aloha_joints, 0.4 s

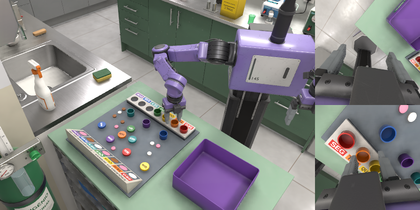R joints 133 115 51 134 -55 -128 43, 319 -412 970, -1 -1 -100, 46 -89 0, 48. L joints 155 2 37 82 12 -95 65, 486 45 1206, 0 0 -100, 0 -100 0, 94. Torso joints 780. Base. Camera 1191 -340 1845, -73 -12 -67, -17 98 1
[2.705, 0.031, 0.642, 1.425, 0.214, -1.655, 1.139, 1.00, 2.315, 1.999, 0.890, 2.341, -0.968, -2.240, 0.742, 0.51, 0.780, 0.000, 0.000, 0.000]

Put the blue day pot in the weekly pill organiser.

[2.710, 0.034, 0.642, 1.430, 0.214, -1.654, 1.140, 1.00, 2.413, 1.825, 0.736, 2.100, -1.055, -2.045, 0.557, 0.51, 0.780, 0.000, 0.000, 0.000]
